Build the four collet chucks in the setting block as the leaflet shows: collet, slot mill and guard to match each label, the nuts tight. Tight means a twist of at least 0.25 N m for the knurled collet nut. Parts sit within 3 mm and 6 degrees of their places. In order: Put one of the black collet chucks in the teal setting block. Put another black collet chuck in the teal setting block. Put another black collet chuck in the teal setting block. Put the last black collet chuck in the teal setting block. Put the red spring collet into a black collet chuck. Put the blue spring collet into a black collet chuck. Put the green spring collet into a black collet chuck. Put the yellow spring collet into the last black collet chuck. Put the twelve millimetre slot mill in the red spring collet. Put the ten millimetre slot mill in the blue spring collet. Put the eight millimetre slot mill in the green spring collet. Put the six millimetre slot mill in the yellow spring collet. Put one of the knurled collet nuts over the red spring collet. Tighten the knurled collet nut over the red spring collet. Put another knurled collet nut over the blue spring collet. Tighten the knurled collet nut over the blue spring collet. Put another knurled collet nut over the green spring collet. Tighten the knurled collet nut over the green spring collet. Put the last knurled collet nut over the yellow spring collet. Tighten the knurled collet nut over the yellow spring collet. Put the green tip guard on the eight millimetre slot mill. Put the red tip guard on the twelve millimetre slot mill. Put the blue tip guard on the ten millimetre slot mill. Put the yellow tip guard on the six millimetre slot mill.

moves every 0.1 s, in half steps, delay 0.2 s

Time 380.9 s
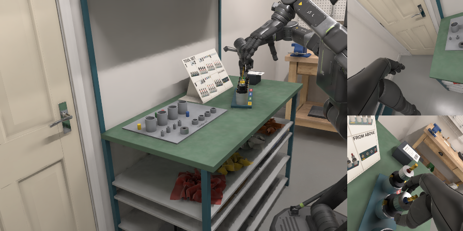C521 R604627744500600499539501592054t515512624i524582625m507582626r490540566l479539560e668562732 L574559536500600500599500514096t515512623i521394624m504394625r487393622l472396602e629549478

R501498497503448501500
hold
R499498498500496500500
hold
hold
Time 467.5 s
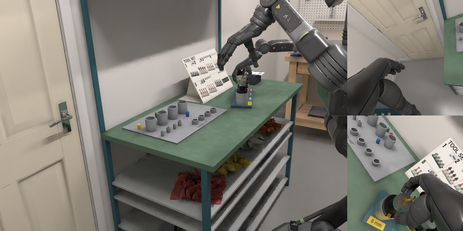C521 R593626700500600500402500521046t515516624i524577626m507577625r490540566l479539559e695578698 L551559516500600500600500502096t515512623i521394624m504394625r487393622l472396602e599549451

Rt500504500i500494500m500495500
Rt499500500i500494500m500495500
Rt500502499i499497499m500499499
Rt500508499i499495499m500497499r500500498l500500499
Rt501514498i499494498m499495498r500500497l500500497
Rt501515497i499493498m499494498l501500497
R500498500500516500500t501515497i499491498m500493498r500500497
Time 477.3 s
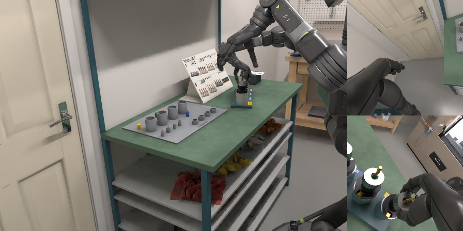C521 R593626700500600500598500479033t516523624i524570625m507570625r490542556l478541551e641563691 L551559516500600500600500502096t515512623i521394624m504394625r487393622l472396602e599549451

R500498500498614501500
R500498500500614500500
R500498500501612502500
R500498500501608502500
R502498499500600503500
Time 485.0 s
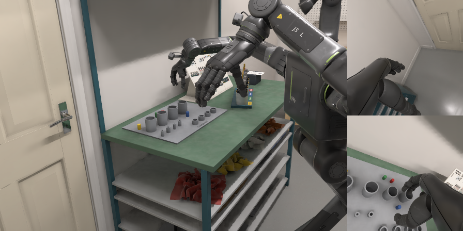C521 R498609638500600501447500584054t515512624i524581625m506582626r490540566l478539560e589564650 L526559434500600500595500532096t515512623i521394624m504394625r487393622l472396602e592549391

hold
hold
hold
hold
hold
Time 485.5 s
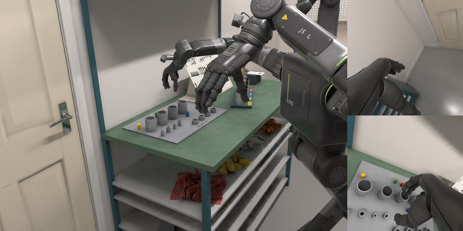C521 R492609630500600500444500583054t515512624i524581625m506582626r490540566l478539560e579564641 L526559428500600500594500535096t515512623i521394624m504394625r487393622l472396602e592549382

hold
hold
hold
hold
E498499
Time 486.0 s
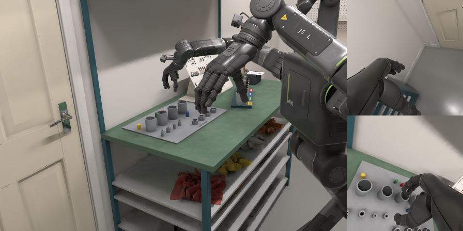C521 R491609629500600500444500583054t515512624i524581625m506582626r490540566l478539560e578564641 L525559427500600500594500535096t515512623i521394624m504394625r487393622l472396602e592549382

E480498
E451495
E416492
E388489
E373488
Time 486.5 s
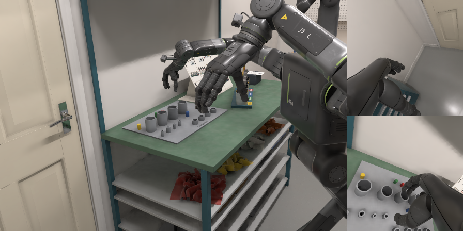C521 R491609629500600500444500583054t515512624i524581625m506582626r490540566l478539560e578564641 L525559427500600500594500535096t515512623i521394624m504394625r487393622l472396602e592549382

E376489
E395490
E428493
hold
hold
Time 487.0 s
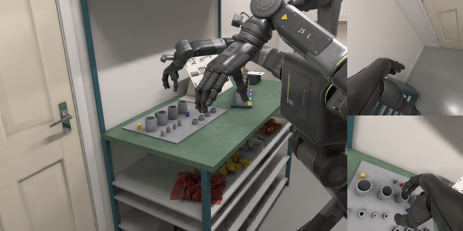C521 R491609629500600500444500583054t515512624i524581625m506582626r490540566l478539560e578564641 L525559427500600500594500535096t515512623i521394624m504394625r487393622l472396602e592549382

hold
hold
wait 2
R500500500m500499500
R494510513t500505500i500495500m500495500
R485524528500498500500m500495500
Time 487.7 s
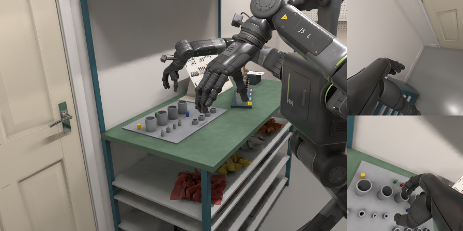C521 R491609629500600500444500583054t515512624i524581625m506582626r490540566l478539560e578564641 L525559427500600500594500535096t515512623i521394624m504394625r487393622l472396602e592549382

R473544549t500505500i500495500m500494500
R464560565500496500500t500504500i500496500m500496500
R458568578500494500500t500501500i500499500m500499500
R457570581502494501500t501506499i500497500m500497499r500500499l501501499
R459572582501494503500t501500500i500499500m500499500r500500501l501500500
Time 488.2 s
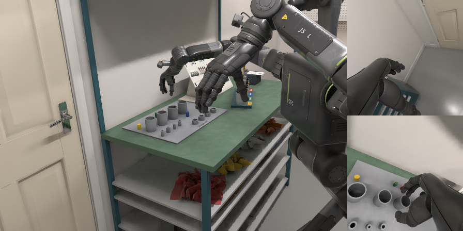C521 R485619640501600500442501582041t515518624i524575625m506574626r490540566l478539560e577566640 L526559427500600500594500535096t515512623i521394624m504394625r487393622l472396602e592549382

R458570580501494503500t500505499i500497499m500496499r500500499l500500499
R457570581501494503500t500499500i499500500m500501500r500500501l500500501
R458568578501494503500i500501500m500501500
R466562566
R473552549502498501500
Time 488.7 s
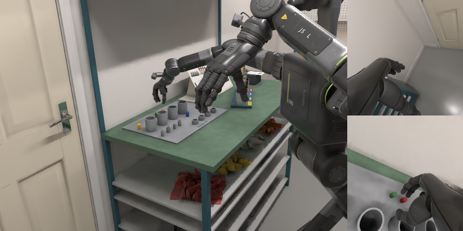C521 R474638661501600500438501578036t515521624i523573625m506573625r490540566l479539559e568570636 L525559427500600500594500535096t515512623i521394624m504394625r487393622l472396602e592549382

R486534527
R494520508
R500508500
hold
hold
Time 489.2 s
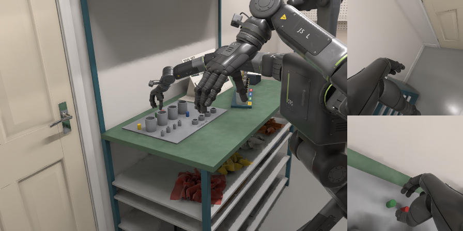C521 R469648670500600500437500577038t515520624i524574625m506573625r490540566l479539560e558577630 L525559427500600500594500535096t515512623i521394624m504394625r487393622l472396602e592549382

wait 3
R502494496
hold
hold
R503496499
hold
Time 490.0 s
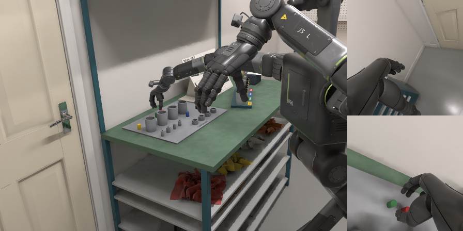C521 R469648669500600500437500577038t515520624i524574625m506573625r490540566l479539560e558577630 L525559427500600500594500535096t515512623i521394624m504394625r487393622l472396602e592549382

hold
R495494491499498502500
R490492484499496502500
R490494482500496500500
R494500489
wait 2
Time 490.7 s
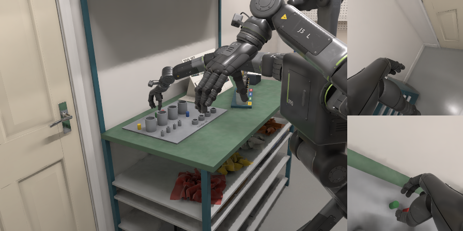C521 R468648667500600500435500576038t515520624i524574625m506573625r490540566l479539560e557577629 L525559427500600500594500535096t515512623i521394624m504394625r487393622l472396602e592549382

hold
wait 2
R503506499
R503514499
R502522496
R501524498
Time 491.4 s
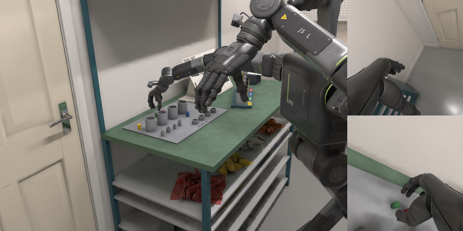C521 R468649667500600500435500576038t515520624i524574625m506573625r490540566l479539560e557577629 L525559427500600500594500535096t515512623i521394624m504394625r487393622l472396602e592549382

R501526498
R503526499
R501520498
R501512498
hold
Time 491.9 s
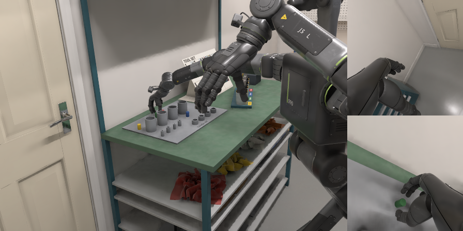C521 R468656667500600500435500576038t515520624i524574625m506573625r490540566l479539560e555580628 L525559427500600500594500535096t515512623i521394624m504394625r487393622l472396602e592549382

hold
R503496499
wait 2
Rt500504500i500496500m500495500
hold
Ri500496500m500495500
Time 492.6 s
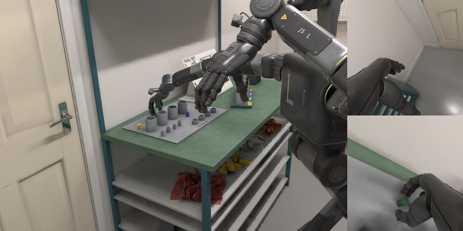C521 R468657667500600500435500576038t515520624i524574625m506573625r490540566l479539560e555582627 L525559427500600500594500535096t515512623i521394624m504394625r487393622l472396602e592549382

Rt500503500i500496500m500495500
Ri500496500m500495500
Rt499503500i500496500m500495500
Rt499503500i500496500m500495500
Ri500496500m500495500
